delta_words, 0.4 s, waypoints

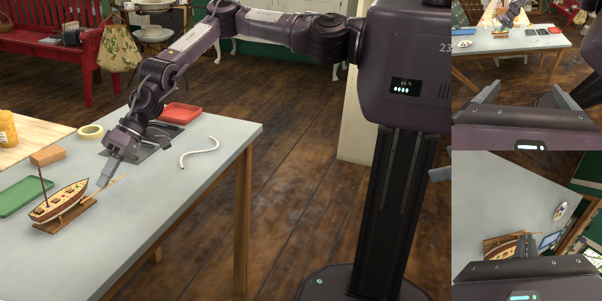R -281 531 835, -45 72 -53, -1 -59 -80, 3. L 382 369 645, -68 55 49, 62 5 79, 110. Camera 642, 0 47 88, 100 0 0

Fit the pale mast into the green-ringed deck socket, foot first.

R left 28 up 12 away 23 tipnear 6 cw 26 tipright 15 close 3 L right 0 tipaway 0
